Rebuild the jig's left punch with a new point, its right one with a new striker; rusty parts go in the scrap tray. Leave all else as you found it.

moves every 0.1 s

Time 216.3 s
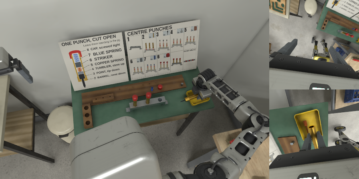C562 R585742367510599503533500406019e610671302 L407624317501600500595500532110e411600252

hold
R503502500499500503500
R505506501498500506500
R508512501496500511500
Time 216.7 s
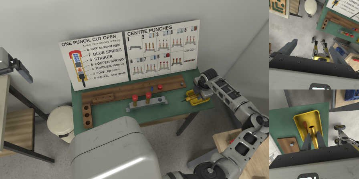C562 R586744367504600501533500406019e610671302 L407624317501600500595500532110e411600252

R509516502495500515500
R508516502495500517500
R504514501495500517500
R501511500495500515500
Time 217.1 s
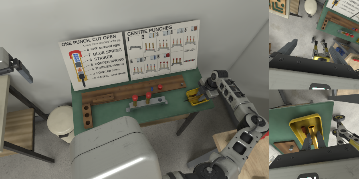C562 R589750368479598492533500406019e608675303 L407624317501600500595500532110e411600252

R500507500496500514500
R500502500497500511500
R501499500497501508500
R501497500497500507500
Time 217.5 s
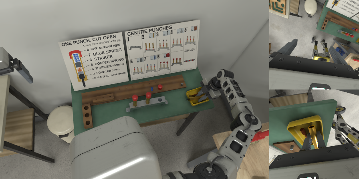C562 R589752368466593488533500406019e604678306 L407624317501600500595500532110e411600252

R501497500497500507500
R500497500498500506500
R500498500499500504500
hold
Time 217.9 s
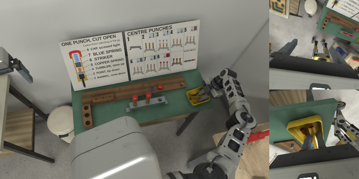C562 R589751368458589485533500406019e600680308 L407624317501600500595500532110e411600252

hold
R500500500501500498500
R500501500502500494500
R500501500503500490500
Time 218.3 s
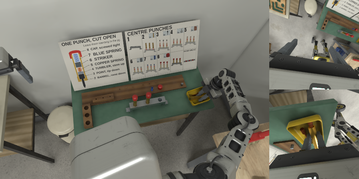C562 R589751368463592487533500406019e602679307 L407624317501600500595500532110e411600252

R499500500504500487500
R499497499505500485500
R499493499505500484500
R499490499505500484500
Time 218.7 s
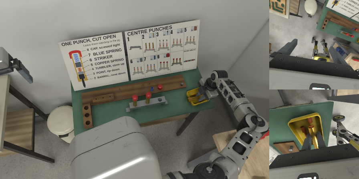C562 R589750368486599494533499406019e608675303 L407624317501600500595500532110e411600252

R499489500506500484500
R498488499505500484500
R496487499505500484500e502491501
R496486499505500484500
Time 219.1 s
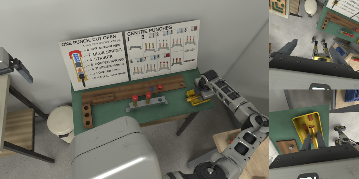C562 R588745367507600502533500406019e610671302 L407624317501600500595500532110e411600252

R496486499505500485500
R496489498504500488500
R497492499503500492500
R499496500501500496500
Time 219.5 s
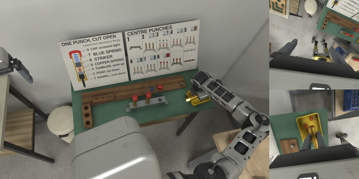C562 R586740367526596509533500406019e609670303 L407624317501600500595500532110e411600252

hold
R500499500
hold
R499498500501500500500
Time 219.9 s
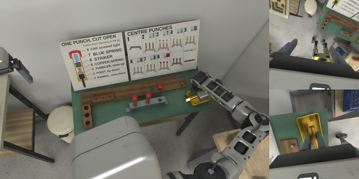C562 R586740367526596509533500406019e609670303 L407624317501600500595500532110e411600252

R497495500502498499500
R494491500504495498500
R490483500507492496500
R486477500510489495500
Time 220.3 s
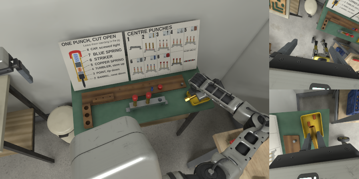C562 R583735367529594519542506409019e611669302 L407624317501600500595500532110e411600252

R484474501512488494500
R483474501512487494500
R483474501512487494500
R483474501512487494500
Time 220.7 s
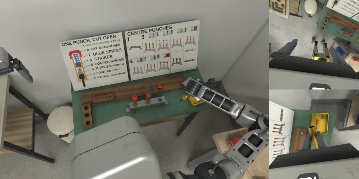C562 R576724367531585542559517421019e613666299 L407624317501600500595500532110e411600252

R482477500512487494500
R482482500511488494500
R482488500511488494500
R482493501512487494500
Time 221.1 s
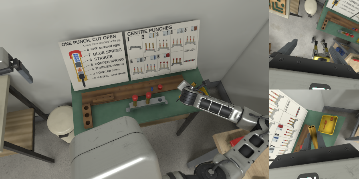C562 R568717368529573562574524437019e614666298 L407624317501600500595500532110e411600252

R482496500512487494500
R481497499512487494500
R480497499512487493500
R481498500512487493500
